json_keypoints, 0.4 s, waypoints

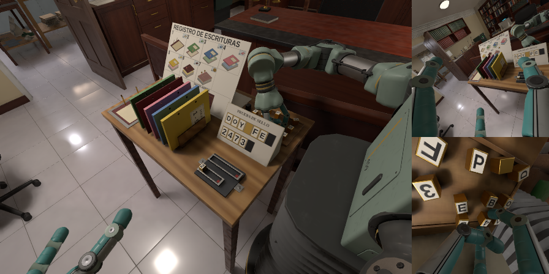R 355 -187 879, -40 14 -91, -85 31 42, 35, tips 0 29 103, 21 12 147, -21 12 147. L 433 389 1175, 54 -84 -7, -84 -54 -3, 142, tips 0 82 147, 71 -41 147, -71 -41 147. Camera 211 345 1411, 46 -51 -73, -80 -60 -8
{"right": {"points": [402.9, -204.3, 988.1, 378.6, -195.9, 867.7, 331.4, -178.7, 891.2], "thumb": [0.0, 28.7, 102.6], "index": [21.1, 12.0, 146.7], "middle": [-21.0, 11.8, 147.1]}, "left": {"points": [368.1, 489.7, 1183.4, 365.3, 345.4, 1172.2, 501.4, 433.3, 1177.5], "thumb": [0.0, 82.0, 146.6], "index": [71.1, -41.0, 146.5], "middle": [-71.1, -41.0, 146.5]}}

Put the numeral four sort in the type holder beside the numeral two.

{"right": {"points": [402.8, -204.1, 988.2, 377.5, -195.3, 868.3, 332.6, -179.0, 890.6], "thumb": [0.0, 28.7, 102.8], "index": [18.1, 10.0, 147.7], "middle": [-18.0, 9.8, 148.1]}, "left": {"points": [368.0, 489.6, 1183.5, 365.2, 345.3, 1172.2, 501.2, 433.3, 1177.6]}}
